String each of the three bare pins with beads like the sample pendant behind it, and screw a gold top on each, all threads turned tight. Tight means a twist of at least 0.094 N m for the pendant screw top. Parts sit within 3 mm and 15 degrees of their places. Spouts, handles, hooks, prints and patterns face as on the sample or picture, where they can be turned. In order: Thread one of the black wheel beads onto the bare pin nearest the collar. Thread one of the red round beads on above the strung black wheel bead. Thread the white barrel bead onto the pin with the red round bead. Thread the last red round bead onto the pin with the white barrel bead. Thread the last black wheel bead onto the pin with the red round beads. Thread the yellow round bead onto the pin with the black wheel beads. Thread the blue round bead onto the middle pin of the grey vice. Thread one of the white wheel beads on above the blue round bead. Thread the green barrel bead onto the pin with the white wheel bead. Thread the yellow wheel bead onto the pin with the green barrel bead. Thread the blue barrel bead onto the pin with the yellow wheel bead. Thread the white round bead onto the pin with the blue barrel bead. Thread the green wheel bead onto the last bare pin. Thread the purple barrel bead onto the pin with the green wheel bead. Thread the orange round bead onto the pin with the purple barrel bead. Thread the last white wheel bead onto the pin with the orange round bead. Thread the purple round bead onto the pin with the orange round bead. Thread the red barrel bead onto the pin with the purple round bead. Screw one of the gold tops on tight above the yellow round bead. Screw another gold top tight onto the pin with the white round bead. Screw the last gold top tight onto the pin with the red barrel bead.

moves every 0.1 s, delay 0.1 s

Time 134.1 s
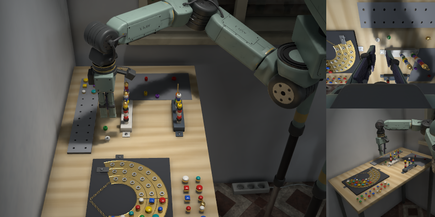C541 R460706485501600501497499600027e528653544

R496547496
R500534499
R501521500
R500511501
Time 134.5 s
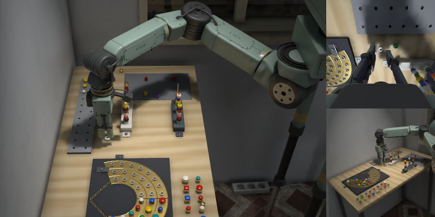C541 R458723483500600500498500600027e525661544

hold
hold
hold
R500504500
R500509500
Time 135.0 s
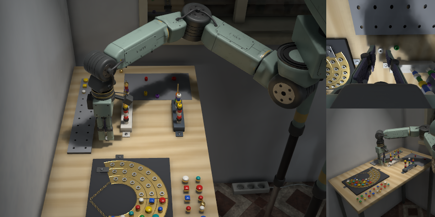C541 R458725484500600500498500600027e525663545

R500511500
R500509500
R500506500
hold
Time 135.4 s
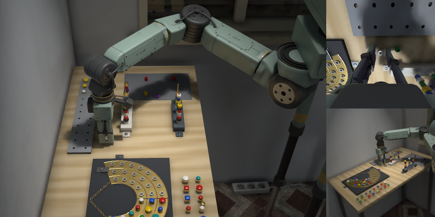C541 R458729484500600500498500600027e524665545

R500501500
R500500500501500500473
hold
R500500500500500500500
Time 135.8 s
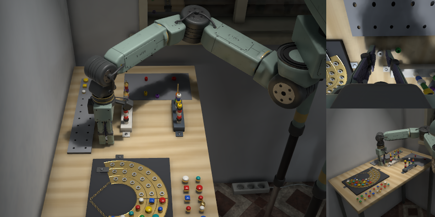C541 R458729484500600500498500600027e524665545

hold
hold
hold
hold
